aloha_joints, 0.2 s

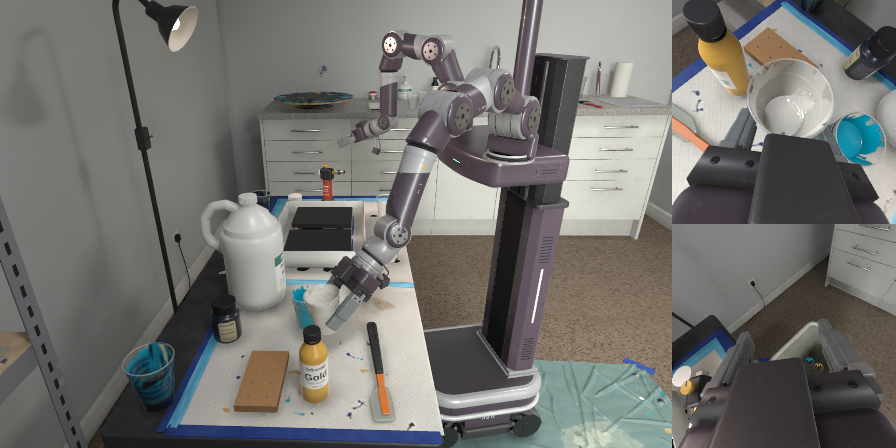R joints 50 28 44 109 0 -63 0, 359 -547 212, 57 -68 -46, -77 -64 0, 86. L joints 32 61 28 64 -24 -22 14, 597 489 101, 70 26 -67, 34 -94 -1, 61. Torso joints 766. Base. Camera 682 1255 648, -13 -90 -41, -99 15 -2
[0.566, 1.056, 0.497, 1.117, -0.420, -0.390, 0.241, 0.65, 0.879, 0.482, 0.770, 1.896, -0.003, -1.094, -0.004, 0.92, 0.766, 0.000, 0.000, 0.000]

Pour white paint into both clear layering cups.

[0.555, 1.242, 0.412, 0.932, -0.351, -0.298, 0.247, 0.63, 0.879, 0.483, 0.770, 1.895, -0.003, -1.095, -0.004, 0.92, 0.766, 0.000, 0.000, 0.000]
